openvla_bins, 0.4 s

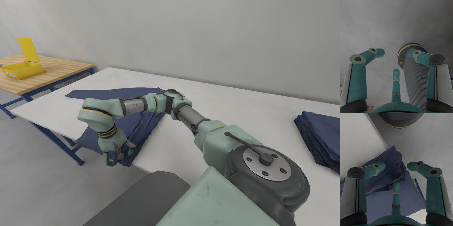R -209 177 484, 0 75 66, -99 9 -11, 57, tips 0 -36 146, 31 18 146, -32 18 147. L -586 234 232, 0 75 67, 20 -65 73, 60, tips 0 38 146, 33 -19 147, -32 -19 146. Base. Head -41 41. Camera 490, 0 -75 -66

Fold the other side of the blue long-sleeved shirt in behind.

129 126 126 128 128 128 104 128 128 128 127 127 128 130 127 128 128 128 128 128 128 128 108 128 128 128 128 128 128 128 128 128 128 128 128 128 128
